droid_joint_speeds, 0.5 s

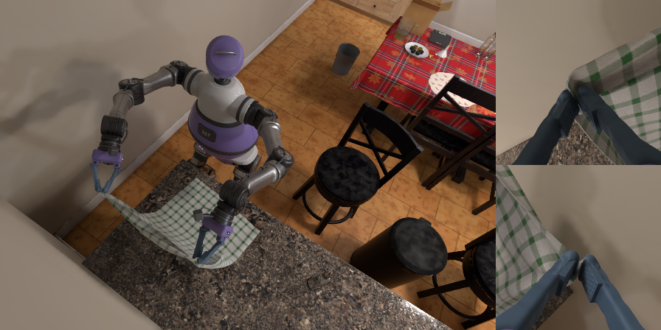R joints 109 0 -76 40 -105 48 1, 760 36 365, 81 45 -38, 56 -79 25, 2. L joints 114 38 -82 47 74 -58 -8, 761 431 379, 89 6 -46, -12 -93 -35, 2. Torso joints 180. Camera 927 593 1249, -50 -21 -84, -54 84 11

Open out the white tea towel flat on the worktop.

[0.30, 0.00, 0.26, -0.10, 0.33, 0.37, -0.12, 1.00, 0.31, 0.09, 0.10, 0.07, 0.19, -0.25, -0.50, 1.00, -0.001]
